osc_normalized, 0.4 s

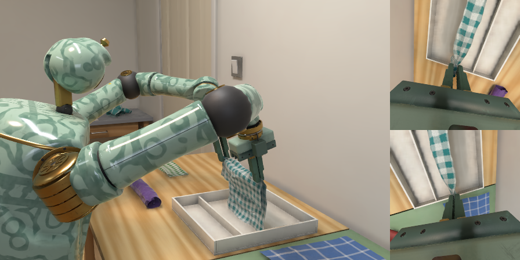R 615 -94 170, 25 5 -97, 97 1 25, 2. L 618 113 171, 25 -7 -97, -97 -1 -25, 9. Base. Camera 61 -985 521, 38 90 -21, 92 -39 -1

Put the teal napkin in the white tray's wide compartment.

[0.160, 0.007, -0.082, -0.004, -0.087, 0.000, 0.94, 0.164, 0.002, -0.081, 0.005, -0.075, 0.001, 0.86, 0.000, 0.000, 0.000]
